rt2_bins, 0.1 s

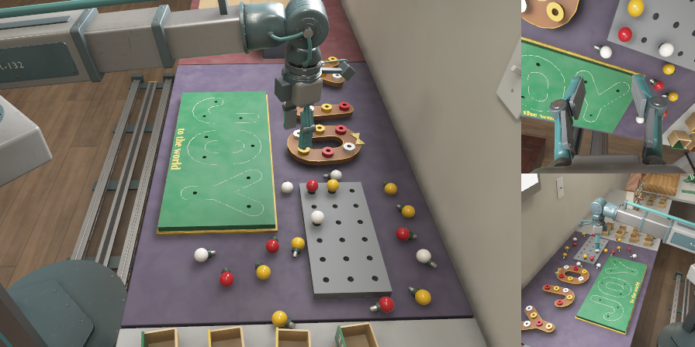R 493 -500 931, -1 0 -100, -43 -90 0, 56. Base. Camera -62 -899 1457, 54 49 -69, 67 -74 0

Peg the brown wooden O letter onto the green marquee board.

0 144 129 122 127 128 119 106 128 128 128
